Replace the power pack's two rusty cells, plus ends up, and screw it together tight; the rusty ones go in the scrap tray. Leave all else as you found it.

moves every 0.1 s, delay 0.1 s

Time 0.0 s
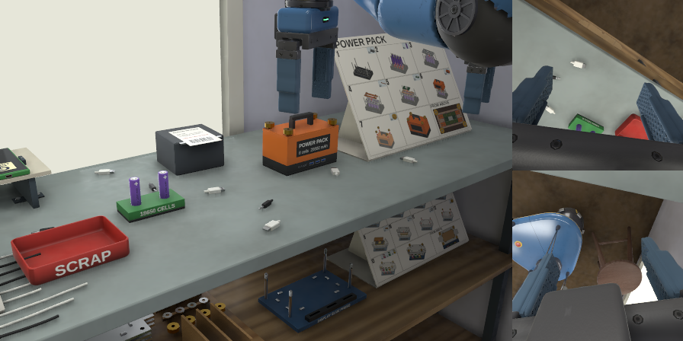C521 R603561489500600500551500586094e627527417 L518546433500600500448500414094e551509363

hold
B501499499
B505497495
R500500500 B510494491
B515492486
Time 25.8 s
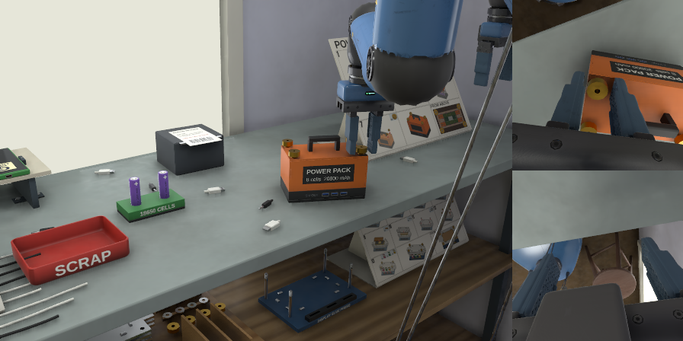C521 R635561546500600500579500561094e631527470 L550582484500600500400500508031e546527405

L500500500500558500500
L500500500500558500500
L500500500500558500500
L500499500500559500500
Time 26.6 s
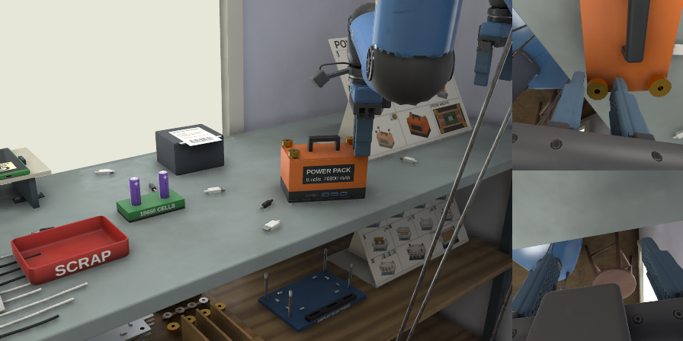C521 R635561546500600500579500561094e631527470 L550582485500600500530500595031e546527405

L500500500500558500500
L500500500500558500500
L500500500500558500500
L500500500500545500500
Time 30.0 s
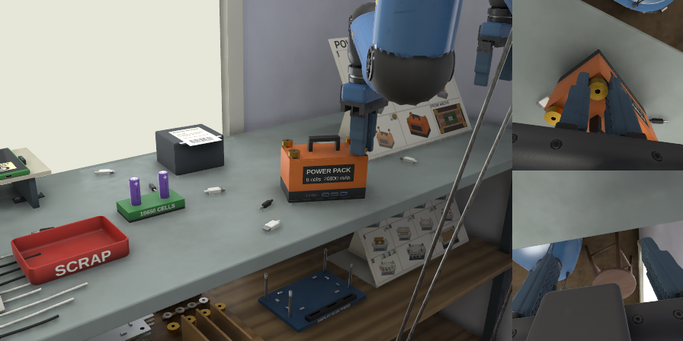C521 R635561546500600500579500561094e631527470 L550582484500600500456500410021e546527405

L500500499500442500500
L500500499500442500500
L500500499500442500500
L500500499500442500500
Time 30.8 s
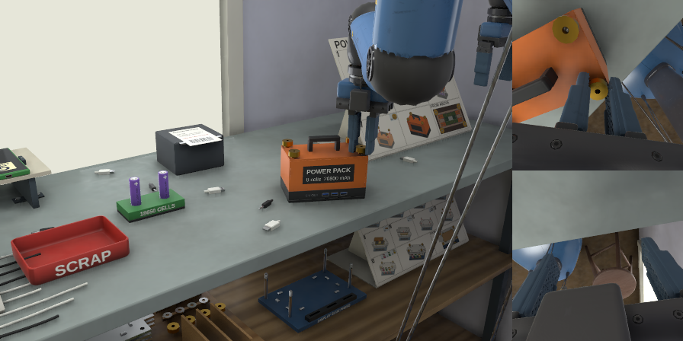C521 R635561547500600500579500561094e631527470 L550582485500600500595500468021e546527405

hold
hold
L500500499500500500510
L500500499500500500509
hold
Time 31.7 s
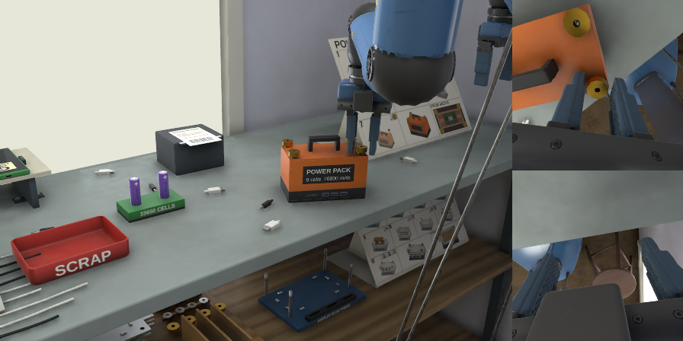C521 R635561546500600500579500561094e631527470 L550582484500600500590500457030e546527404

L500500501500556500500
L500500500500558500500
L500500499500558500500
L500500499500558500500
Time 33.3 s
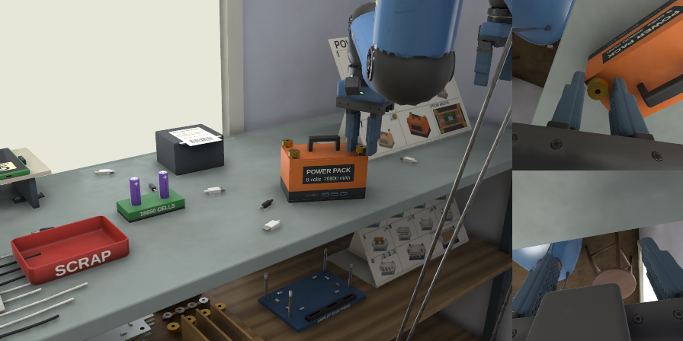C521 R635561546500600500579500561094e631527470 L550582484500600500436500576030e546527405

L500500499500558500500
L500500500500558500500
L500500500500558500500
L500499500500558500500
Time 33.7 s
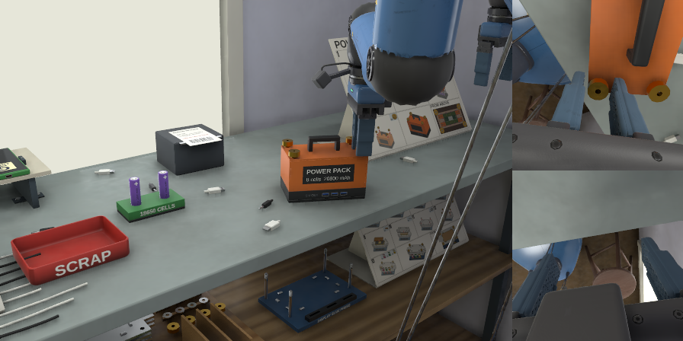C521 R635561546500600500579500561094e631527470 L550582484500600500519500598030e546527405

L500499499500558500500
L500500500500558500500
L500500500500558500500
L500500500500554500500
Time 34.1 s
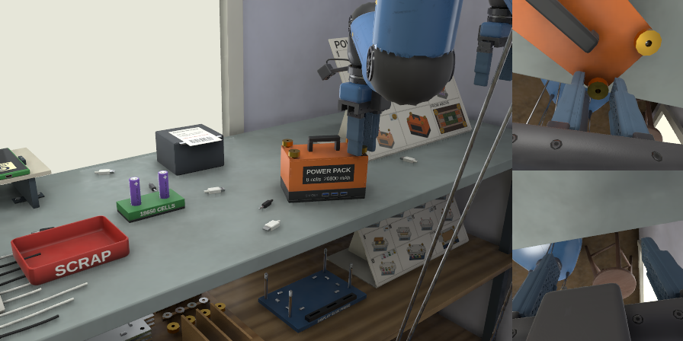C521 R635561546500600500579500561094e631527470 L550582484500600500589500546030e546527405

L500500500500534500500
hold
hold
hold
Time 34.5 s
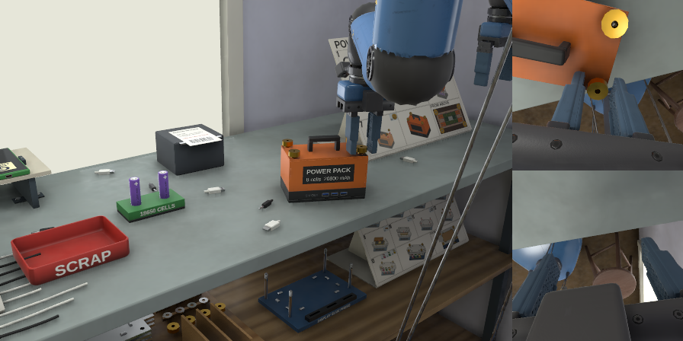C521 R635561546500600500579500561094e631527470 L550582484500600500598500518030e546527405

L500500499500500500482
hold
hold
hold
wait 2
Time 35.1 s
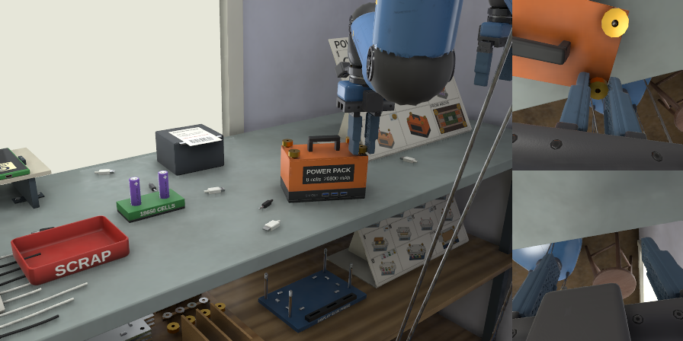C521 R635561546500600500579500561094e631527470 L550582484500600500598500518020e546527405

L500499500500487500500
L500499500500463500500
L500499500500447500500
L500499500500442500500
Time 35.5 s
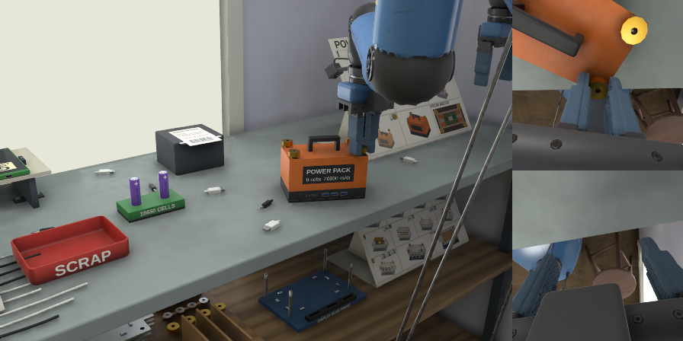C521 R635561546500600500579500561094e631527470 L550582484500600500579500562020e546527405

L500499500500442500500
L500499500500442501500
L500499500500442501500
L500499500500442500500
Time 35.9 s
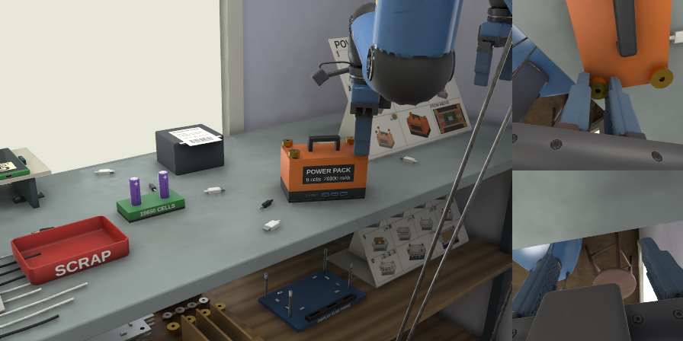C521 R635561546500600500579500561094e631527470 L550582484500600500501500600020e546527405

L500499499500442500500
L500499499500442500500
L500499499500442500500
L500499499500441500500
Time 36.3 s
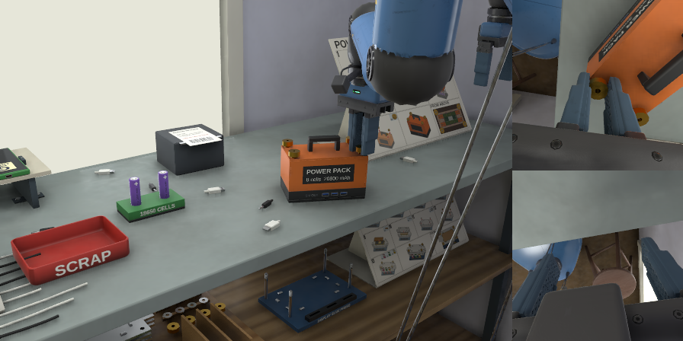C521 R635561547500600500579500561094e631527470 L550582485500600500423500563020e546527405

L500499499500442500500
L500499499500442500500
L500499499500442500500
L500499499500442500500
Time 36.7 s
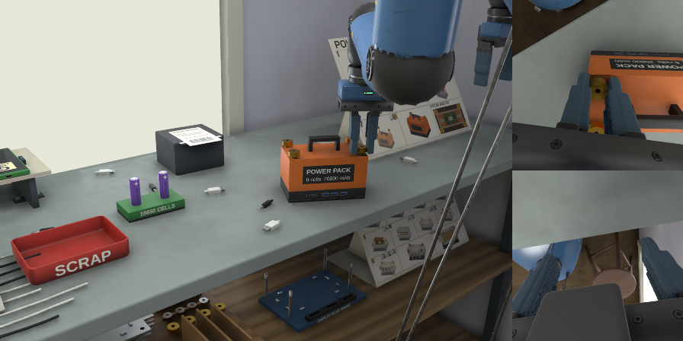C521 R635561547500600500579500561094e631527470 L550582485500600500402500479020e546527405

L500499499500441500500
L501499499500442500500
L501499499500442500500
L501499499500442500500
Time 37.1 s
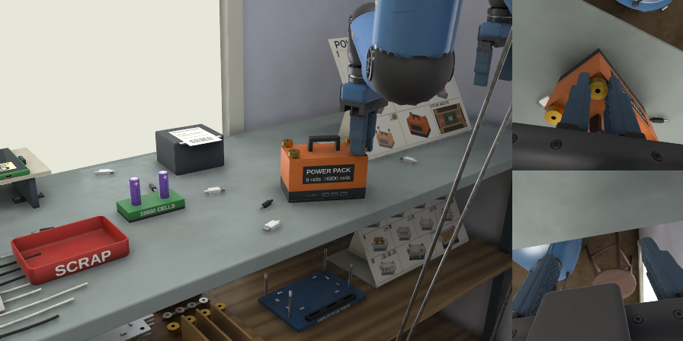C521 R635561547500600500579500561094e631527470 L550582485500600500456500410020e546527405

L501499499500442500500
L501499499500442500500
L501499500500442500500
L501499500500441500500
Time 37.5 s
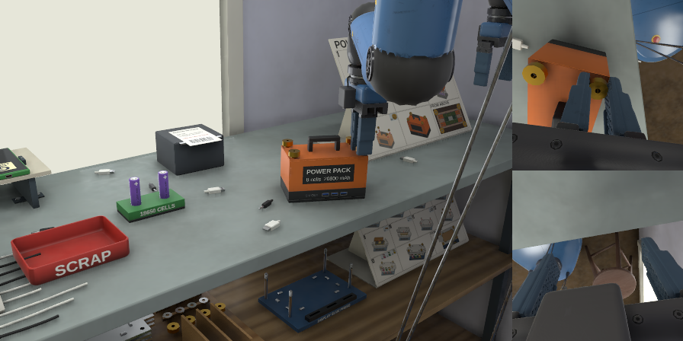C521 R635561546500600500579500561094e631527470 L550582484500600500542500409020e546527405

L501499500500442500500
L501499500500442500500
L501499500500455500500
L501499500500479500500
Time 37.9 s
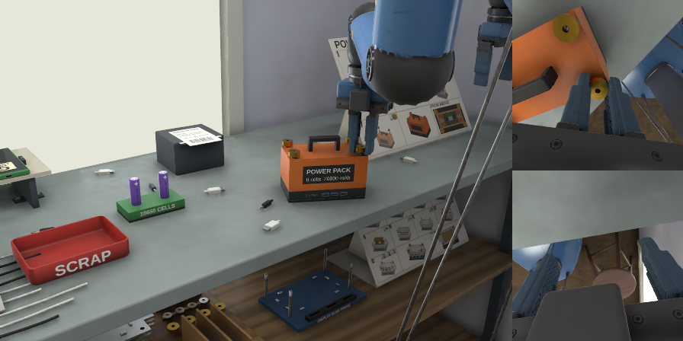C521 R635561546500600500579500561094e631527470 L550582484500600500595500468020e546527405

hold
hold
L501499500500500500510
hold
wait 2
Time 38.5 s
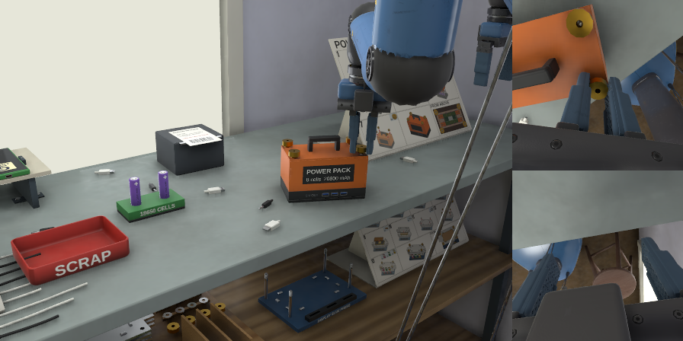C521 R635561546500600500579500561094e631527470 L550582484500600500596500473025e546527405

L500500500
hold
L499500500500504500500
L500499500500524500500
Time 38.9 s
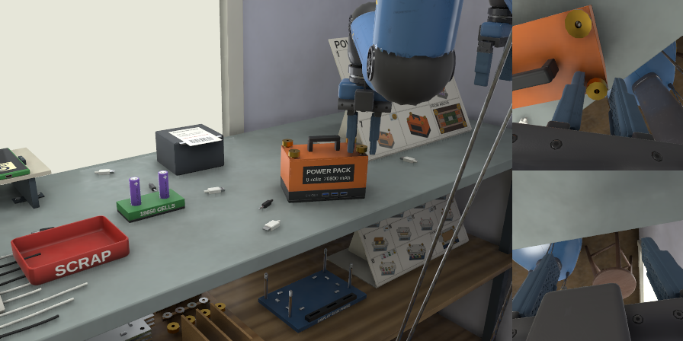C521 R635561546500600500579500561094e631527470 L550582484500600500596500471030e546527405

L500500500500545500500
L500500500500553500500
L500500499500554500500
L500499499500555500500
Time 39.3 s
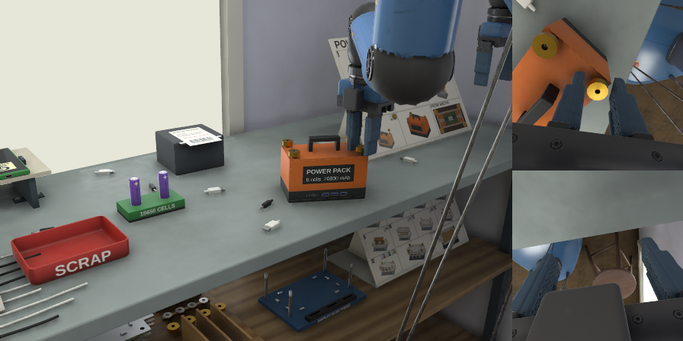C521 R635561546500600500579500561094e631527470 L550582484500600500550500413030e546527405

L500500500500556500500
L500500500500555500500
L500500500500555500500
L500500500500555500500
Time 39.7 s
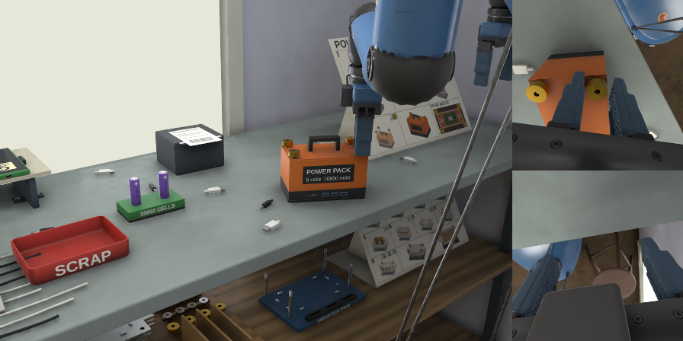C521 R635561546500600500579500561094e631527470 L550582484500600500467500406030e546527405

L500500500500555500500
L500499500500555500500
L500499500500555500500
L500500500500555500500
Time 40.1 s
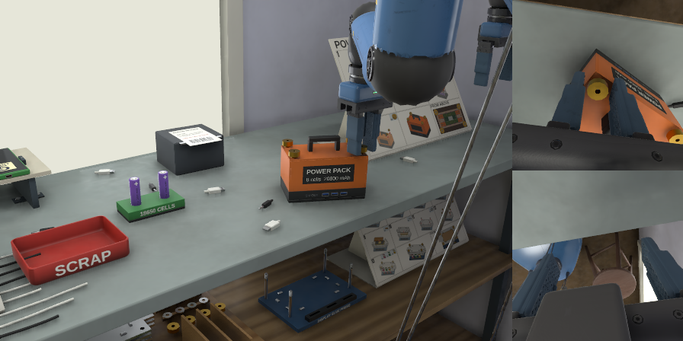C521 R635561546500600500579500561094e631527470 L550582484500600500407500462030e546527404

L500500500499555500500
L500500499499555500500
L500500500500555500500
L500500500500555500500
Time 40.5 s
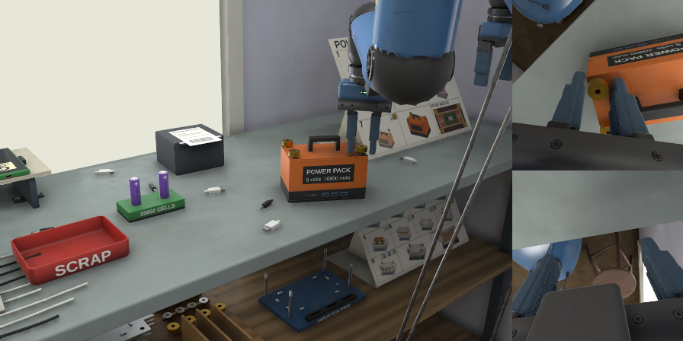C521 R635561546500600500579500561094e631527470 L550582484500600500410500545030e546527405

L500499500500551500500
L500499500500531500500
L500500499500511500500
hold
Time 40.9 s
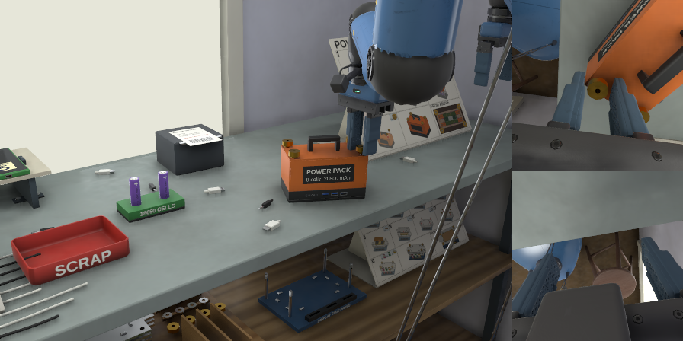C521 R635561546500600500579500561094e631527470 L550582484500600500443500582030e546527405

hold
L500499500500500500482
hold
hold
L500500500
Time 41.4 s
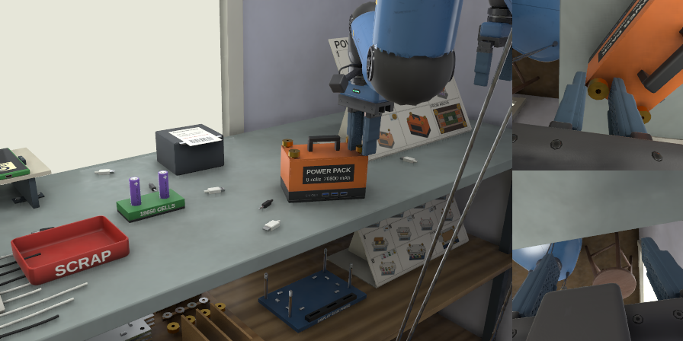C521 R635561546500600500579500561094e631527470 L550582484500600500443500582021e546527405

hold
hold
L500500500500496500500
L500500500500476500500
L500500500500455500500
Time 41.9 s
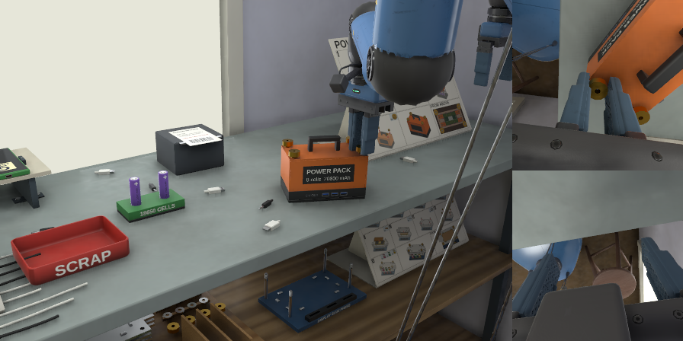C521 R635561546500600500579500561094e631527470 L550582484500600500436500577020e546527405

L500500500500447500500
L500500500500445500500
L500500500500445500500
L500500500500445500500
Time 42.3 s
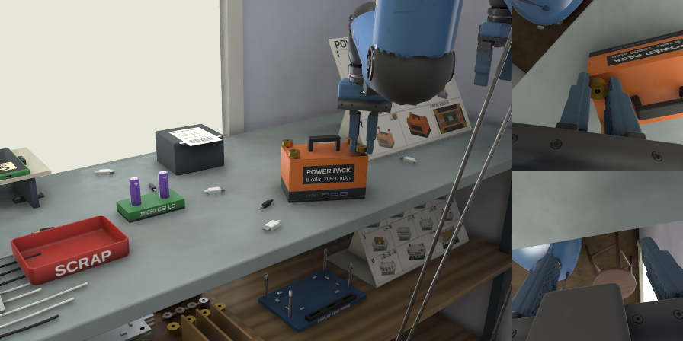C521 R635561546500600500579500561094e631527470 L550582484500600500400500507020e546527405

L500500500500445500500
L500500500500445500500
L500500500500445500500
L500500500500445501500
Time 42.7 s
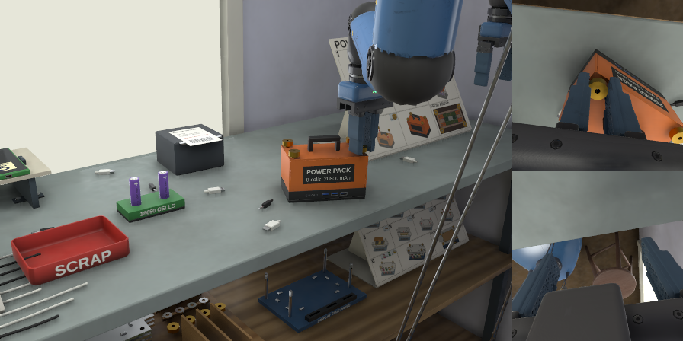C521 R635561546500600500579500561094e631527470 L550582484500600500429500430020e546527405

L500500500500445501500
L500500500500445500500
L499500500500445500500
L499500500500445500500
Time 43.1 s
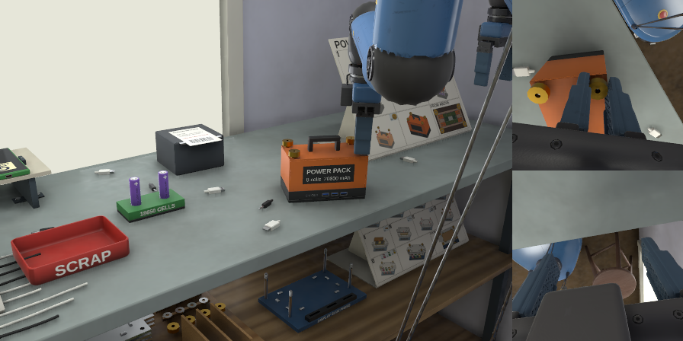C521 R635561546500600500579500561094e631527470 L550582484500600500505500400020e546527405

L500500500500445500500
L500500500500444500500
L500500500500445501500
L500499500500449501500
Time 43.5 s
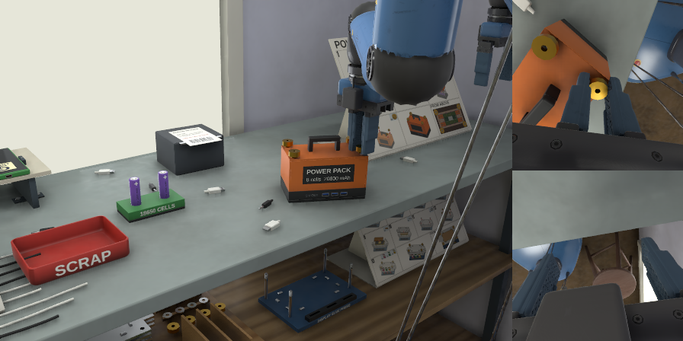C521 R635561546500600500579500561094e631527470 L550582484500600500579499439020e546527405

L500494500500468500500
L500490499
L500493499
L500497500
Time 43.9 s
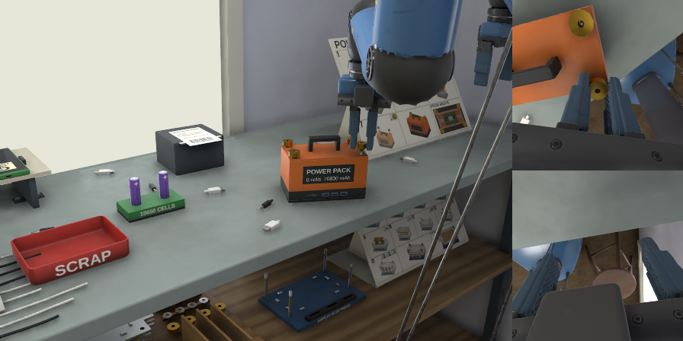C521 R635561546500600500579500561094e631527470 L550579484500600500596500473020e546527405

hold
hold
L500496500500502500500
L501492501500506500500
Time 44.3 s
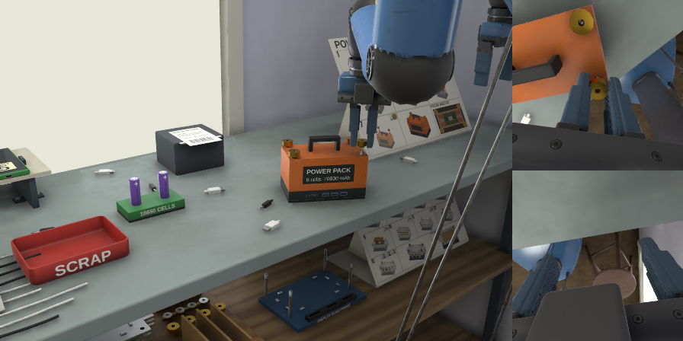C521 R635561546500600500579500561094e631527470 L550579484500600499596500472020e546527405

L504494504500519500500
L506497506500533500500
L507499508500543500500
L508500510500548500500
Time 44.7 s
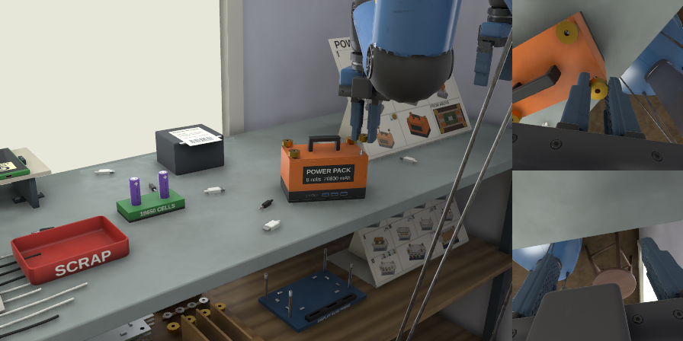C521 R635561546500600500579500561094e631527470 L552576486500600500579500439020e546527408

L508500510500550500500
L508499510500550499500
L508499510500550499500
L508500510500551500500
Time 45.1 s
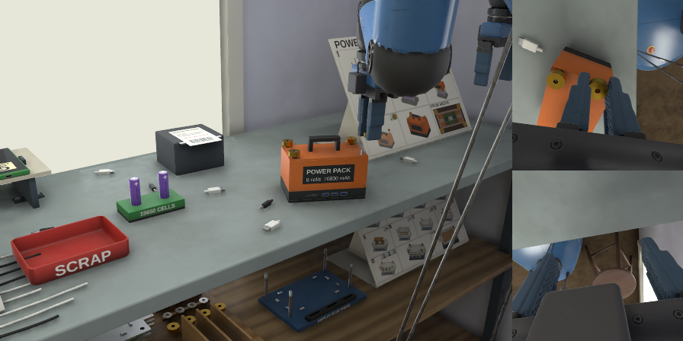C521 R635561546500600500579500561094e631527470 L555576491500600499515499401020e547526413

L508499510501551500500
L508499509500551499500
L509500510500551500500
L509500510500550500500
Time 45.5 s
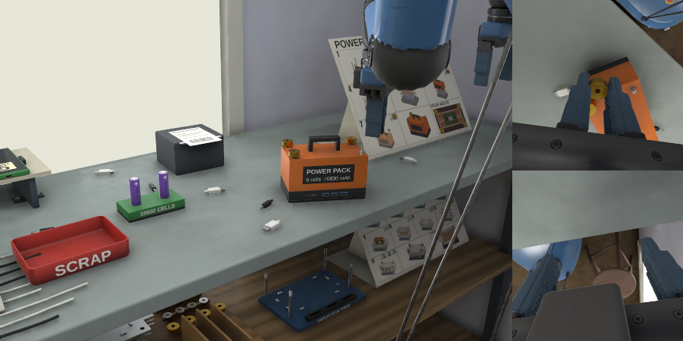C521 R635561546500600500579500561094e631527470 L559576496500600500440500420020e549525417

L508499510500550500500
L508499510500551500500
L508500509500551500500
L508501509500550500500
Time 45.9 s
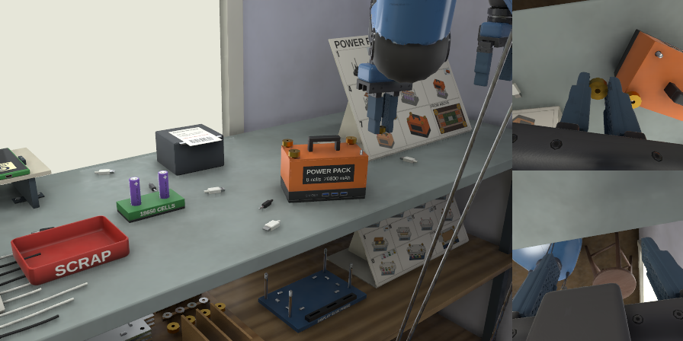C521 R635561546500600500579500561094e631527470 L562576500500600500401500485020e550523422

L507505509500547500500
L506513508500541500500
L505530505500529500500
L503545503500519500500
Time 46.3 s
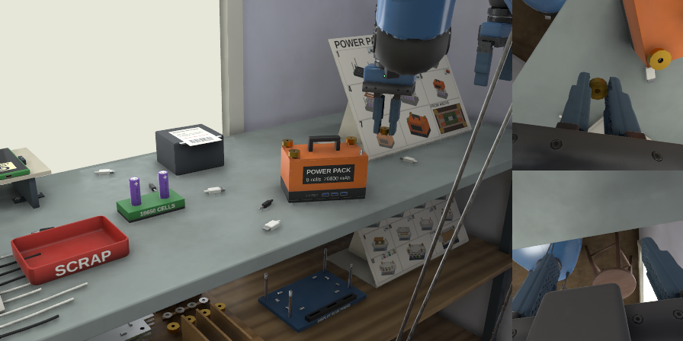C521 R635561546500600500579500561094e631527470 L565581504500600500413500550020e551522426

L502548502501512499500
L501543501501508499500
L500531501501505500500
L500520500
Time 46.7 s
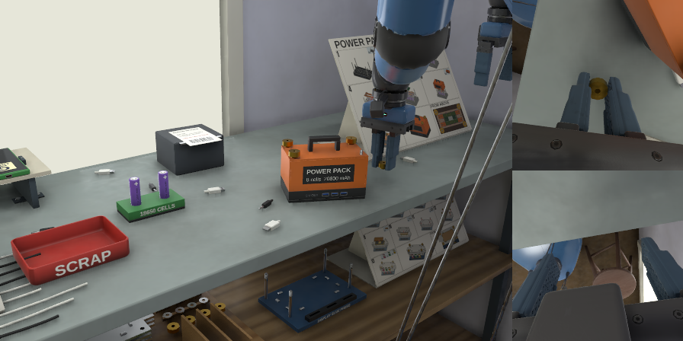C521 R635561546500600500579500561094e631527470 L566601505500600500423500564020e552520430

L501509500500500500500
L500502500
hold
hold
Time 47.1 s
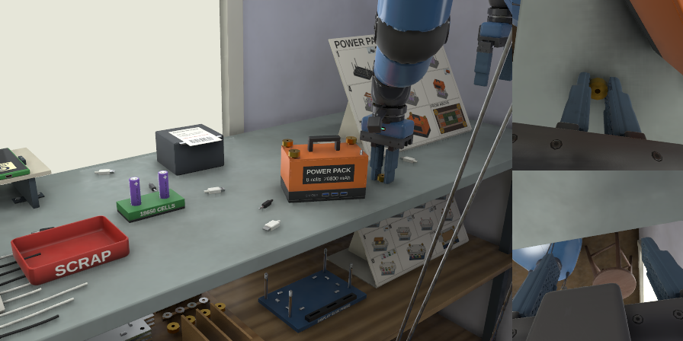C521 R635561546500600500579500561094e631527470 L566605505500600500424500565020e552519431

L500500499500500500512
hold
hold
hold
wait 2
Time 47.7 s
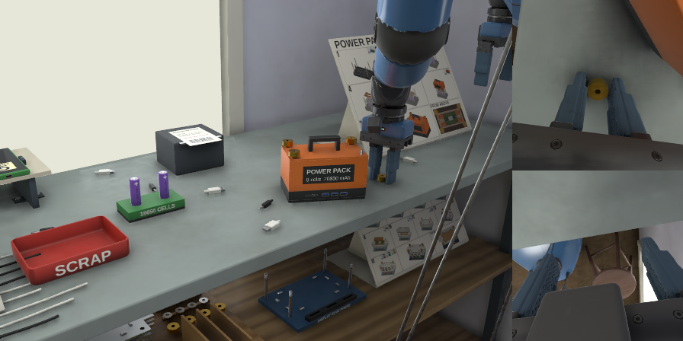C521 R635561546500600500579500561094e631527470 L566605505500600500424500565032e552519431

L500493501
L500481501
L500466500
L500452499
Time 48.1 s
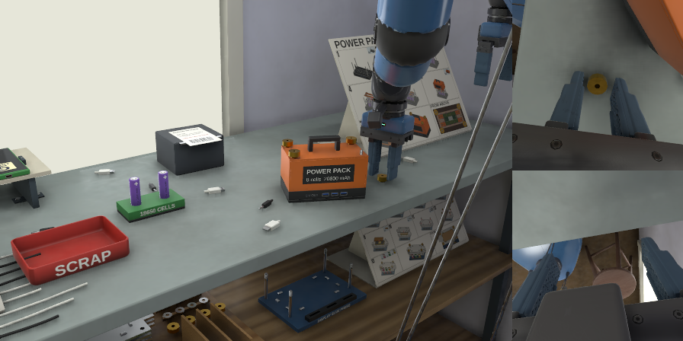C521 R635561547500600500579500561094e631527470 L566599505500600500424500565032e552521428

L499449499500504500500
L497454499499510500500
L493466498499522500500
L489480498500538500500
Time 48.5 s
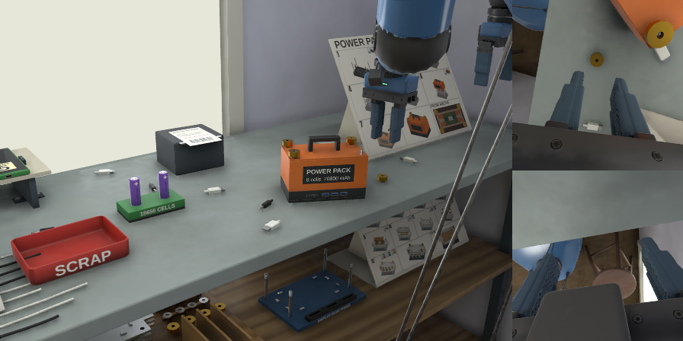C521 R635561546500600500579500561094e631527470 L565578505500600500432500573032e551522426

L486489497500548500500
L485492496499551500500
L485493496500552501500
L485492496500553500500
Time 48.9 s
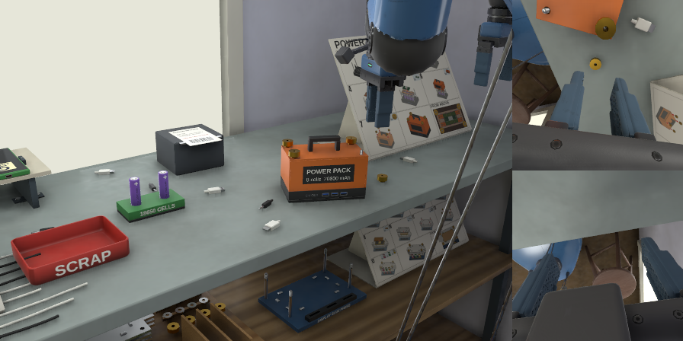C521 R635561546500600500579500561094e631527470 L559573503500600500498500600032e549522424

L486492496500553500500
L486492497500552500500
L486492497500552500500
L485493496500551500500
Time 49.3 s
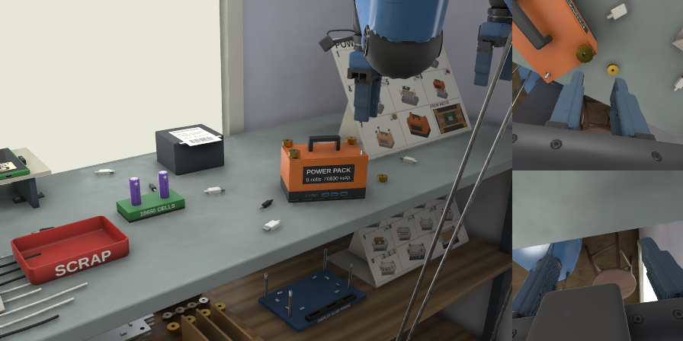C521 R635561546500600500579500561094e631527470 L553569501500600500571500570032e547523422

L488498497500542500500
L492506498500528500500
L496510499500514501500
L498509499500505501500
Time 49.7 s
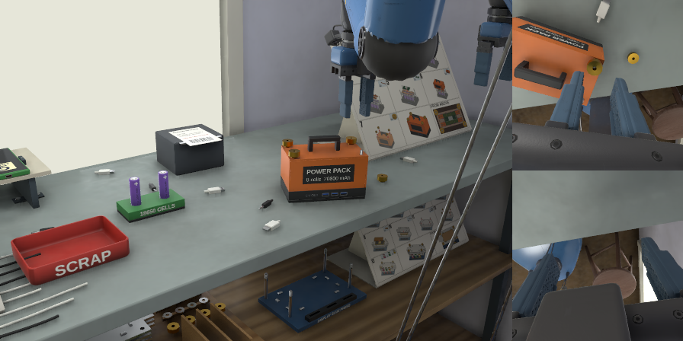C521 R635561546500600500579500561094e631527470 L548570500500600500597500523032e546523421

L498505500500501500500
hold
hold
hold
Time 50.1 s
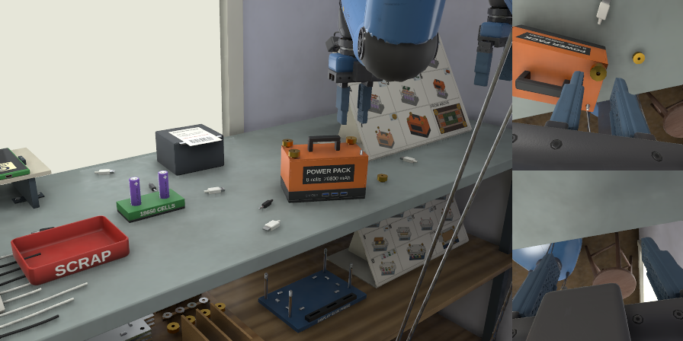C521 R635561546500600500579500561094e631527470 L547572500500600500598500521032e546523421

L502507499
L503515499
L501517500500501500500
L499516500
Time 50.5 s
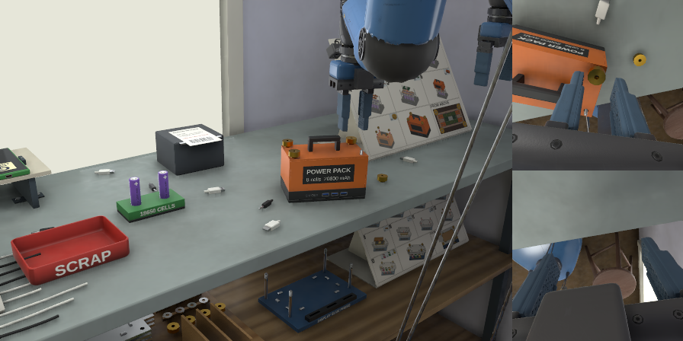C521 R635561546500600500579500561094e631527470 L548577500500600500598500520032e546524421

L499514500
L499510500
L500505500
L500501500
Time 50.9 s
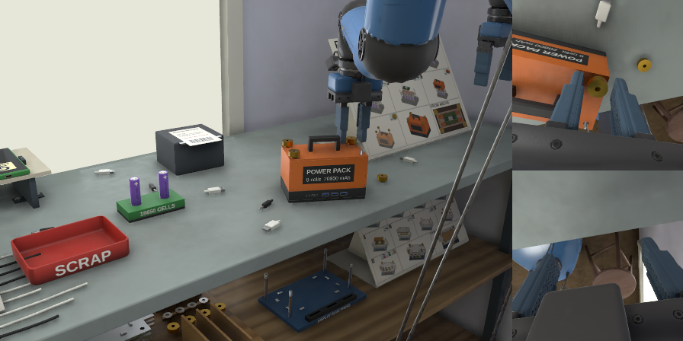C521 R635561546500600500579500561094e631527470 L548582500500600500598500520032e546524420

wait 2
L500500500500500500480
hold
L500499500
hold
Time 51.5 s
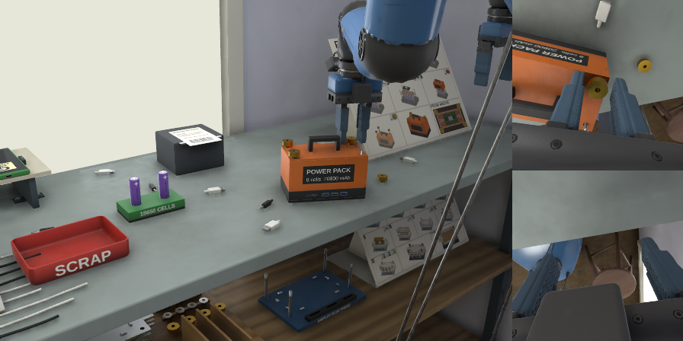C521 R635561546500600500579500561094e631527470 L548582500500600500598500520022e546524420

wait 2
L500500500
L500501500
L500502500500486500500
L500502500500462500500
